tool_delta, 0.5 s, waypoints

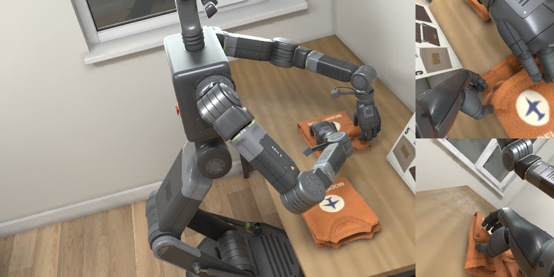R 191 1125 1410, -9 86 51, -15 -52 84, 42, tips 15 18 125, 21 76 125, 4 73 126, -13 73 122, -29 74 110. L 347 1125 1434, -8 87 48, -15 -49 86, 41, tips 15 -18 125, 21 -74 125, 4 -74 125, -13 -74 122, -28 -77 110. Base. Camera 1174, -11 59 80, 98 19 0

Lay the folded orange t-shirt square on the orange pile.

R500497497525500500503t500500500i499501501m500504500r501504499l501504499 L500497498522500500503t500501499i500498500m500497500r500498499l500498500 B500500500
